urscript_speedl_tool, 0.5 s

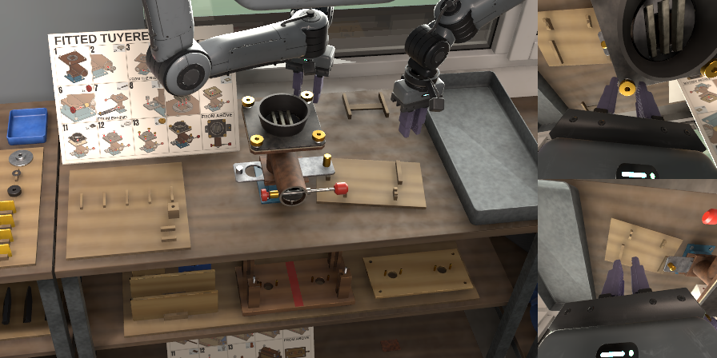R 345 1077 1291, 0 100 0, -91 0 -41, 18. L 127 1069 1390, 0 100 0, -96 0 27, 33. Base. Camera 2075, 3 69 72, 100 -4 0

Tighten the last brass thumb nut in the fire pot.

speedl(in_tool([0.000, 0.000, 0.000, 0.00, 0.00, 0.00]), a=5) # right
rq_move(207) # right
speedl(in_tool([0.000, 0.001, 0.000, 0.01, 0.00, -0.62]), a=5) # left
rq_move(254) # left
set_base([0.000, 0.000, 0.000])
